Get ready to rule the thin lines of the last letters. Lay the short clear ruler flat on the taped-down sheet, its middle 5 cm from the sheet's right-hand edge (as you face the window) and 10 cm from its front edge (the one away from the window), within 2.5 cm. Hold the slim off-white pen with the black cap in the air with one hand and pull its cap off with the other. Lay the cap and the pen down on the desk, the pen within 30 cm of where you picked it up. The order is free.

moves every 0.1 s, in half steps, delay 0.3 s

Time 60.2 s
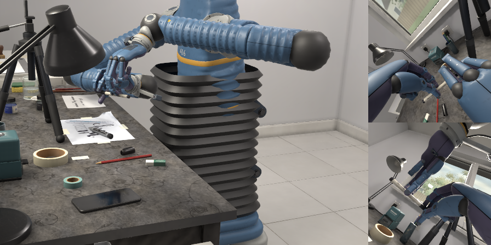C517 R441600636447536423477407472026t515521645i524562642m506562642r491532571e393612777 L455595627486597481558524578005t515470644i523449642m506449642r491467562e590554609

Rt500504500i500495500m500495500 Lt501495500m500502500
Ri500495500m500495500
Rt500504500i500495500m500495500
Rt500504500i500495500m500495500
Ri500495500m500495500
Rt500504500i500494500m500494500
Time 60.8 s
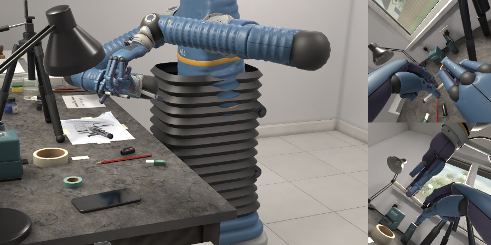C517 R442600636448536423477407473019t515523645i524558642m506558642r491532571e393612777 L455595627486597481558524578005t515469644i523449642m506449642r491467562e590554609

Ri500494500m500494500
Rt500499500i500499500m500494500
Rt500501500i499498499m500499499
Rt500506500i499497498m500499498r500500498
Rt500511500i499495498m500498498r500500496
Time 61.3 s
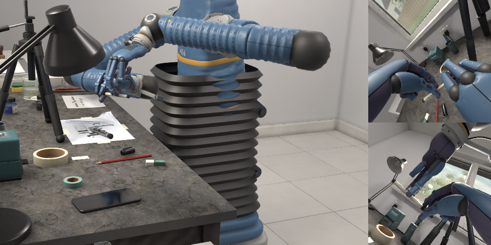C517 R442600636448536423477407473008t515527645i524551643m506550643r491532571e393612777 L455595627486597481558524578005t515469644i523450642m506449643r491467562e590554608

Rt500511500i499495498m500496498
Ri499494498m499495498r500500496
Rt501508499i498493497r500501496
hold
Rr500501497
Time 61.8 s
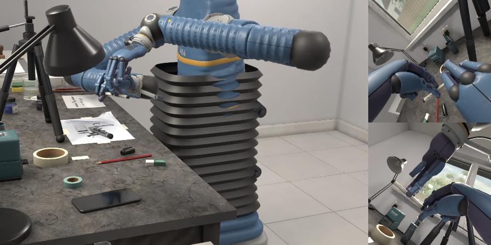C517 R442600636448536423477407473004t515531645i524550643m507549642r491532567e393612777 L455595627486597481558524578005t515469644i523450642m506449643r491467562e590554608

Rr500501497 Lt501497500
Lt500499500i500501500m500501500
Rr500501497 Lt500501500i500499500m500499500
hold
Rr500501498 Lt500501500i500498500m500499500
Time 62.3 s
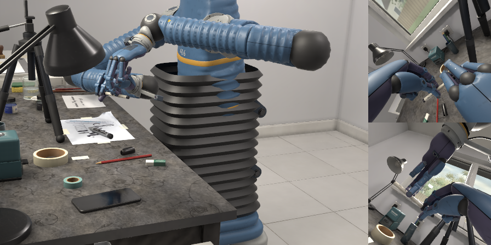C517 R442600636448536423477407473003t515531644i523550642m506548642r491533562e393612777 L455595627486597481558524578005t515469644i523450642m506449643r491467562e590554608

Lt500501500i500498500m500498500
Rm500497498r500502499 Lt500505500i500494500m500494499r500501504
Lt500507500i500492500m500492499r500502506
Lt500505500r500501506
Lm500497500r500501504
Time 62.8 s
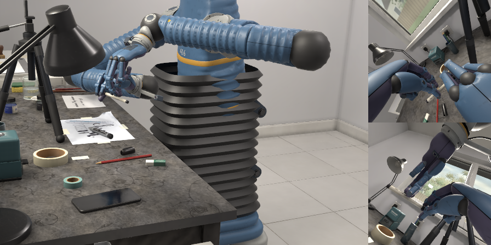C517 R442600636448536423477407473003t515531644i523550642m506547642r491534559e393612777 L455595627486597481558524578008t515471644i523448642m506448643r491467562e590554608

L500498504
L502506504t500501500
L504514504r500500501
L503520506
L503520506
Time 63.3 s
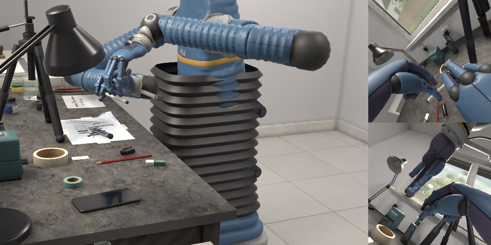C517 R442600636448536423477407473003t515531644i523550642m506547642r491536558e393611777 L455595627485597481558524578021t515476644i523440642m506440642r491469569e590555608

L504512504
hold
hold
hold
Lt500496500i500502501m500503500
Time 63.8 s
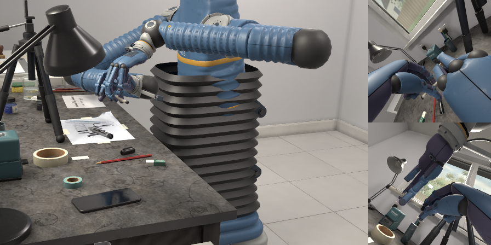C517 R442600636448536423477407473003t515531644i523550642m506547642r491536558e393612777 L455600628486597481558524578022t515477644i523440642m506440642r491469570e591553609

Lt500495500i500504501m500505500
Lt500495500m500505500
Lt500495500i500506500m500505500
Li500506500m500505500
Lt500496500i500506500m500505500
Lt500501500i500506500m500500499
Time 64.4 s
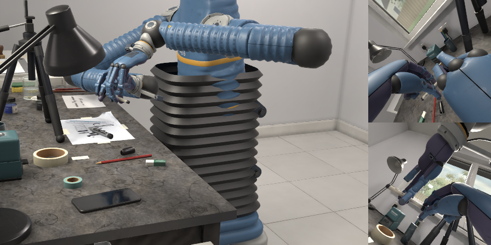C517 R442600636448536423477407473003t514531644i523550642m506548642r491536558e393612777 L455600628486597481558524578014t515473644i523444643m506444642r491469570e591553609

Lt500497500i500502499m500502499
Lt500493500i499503498m500503498r500499497
Lt501488500i499503497m500505498r500500496
Li499504497r500500496
Lt501491499i499506497m499506497r500499496
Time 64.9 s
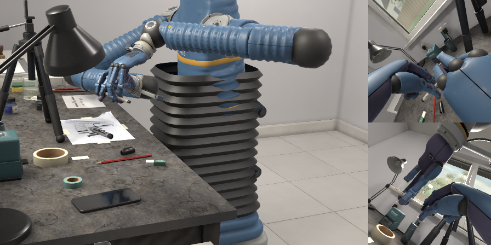C517 R442600636448536423477407473003t514531644i523549642m506548642r491536558e393611777 L455600628486597481558524578008t515471644i524450644m506447642r491469570e591553609

Lr500499496
hold
Lr500499497
Rt503519498i498489495m500492496r500499501 Lt502479498i497510496m500510495r500499497
Rt504537493i496482491m499485492r500499502 Lt503462493i496517492m499517491
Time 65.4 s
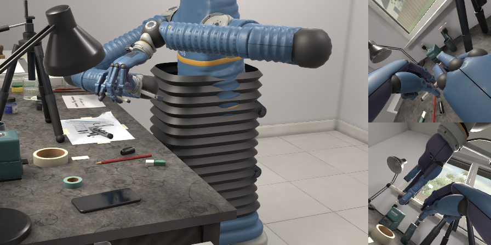C517 R442600636448536423477407473002t514531644i523549642m506548642r491536558e393611777 L455600628486597481558524578004t515468644i524449642m506448642r491467564e591553609

Rt505547489i494477488m499481489r500499501 Lt505452487i495522488m499521487r500499498
Rt505544488i494476487m499482489r500500499 Lm499523487r500498498
R498496504t505543486i491472485m500480489 L502496500i495525487m500524485
R497496508t504540486i490470484m500480488r500501499 Lm499523486
R493494511 L504496496r500500499
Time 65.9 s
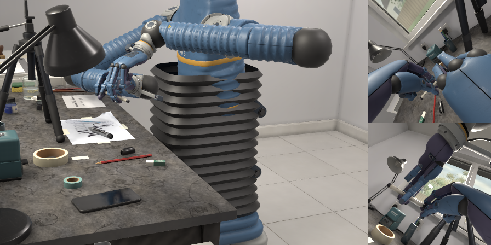C517 R442600636448536423477407473000t515539645i525550642m505545641r491535560e393612777 L455600628485597481558524578000t513461645i523449642m505448642r491466560e591553609

R491494511 L506496497
R487494511 L509496495
R484496512i489469483m499484490 L511498495t504456485i493527487m497524487
R488496513 L510498497t505455485i493526488
R491494511 L508496499
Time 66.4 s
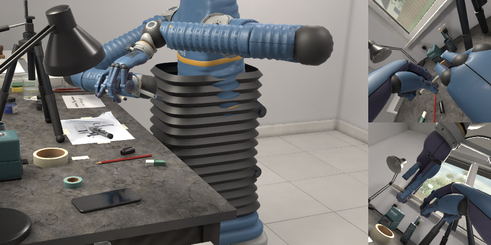C517 R441600636448536423477407473000t517542644i526550643m505540639r491536558e393612778 L456600627485597481558524578000t515458643i524450642m508451641r491465558e592551610

R493494507e498496502 L506496499t506455484i493526487m499524486
R495496505e500494498 L504496500i492526486
hold
Lt506455483i492525487
hold
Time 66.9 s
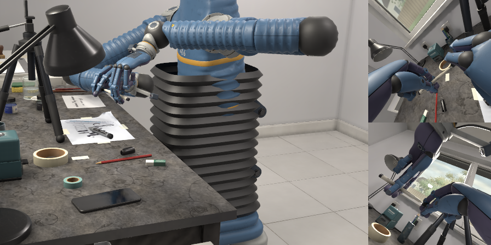C517 R437599639448536423477407473000t516542644i526548643m506540639r491536558e390611781 L458600626486597481558524578000t514456644i524451643m505453642r491465558e596545612

R498496504t503533490i492477488m499487492r500500499 L504496502t505462487i492522489m499520488r500499499
R493494507t502524494i493480491m499490495 L508496499t504470491i494518492m500517491
R487494511t501516497i494484493m500494497 L515496494t503479494i494515494m500514493
R482496514t501512498i495485493m500496498 L519498490t502483496i494511495m500512494
R481498526502502496500t499509499i495486494m499497499e488498519 L516502484502494500500t503486497i494511495m501510495
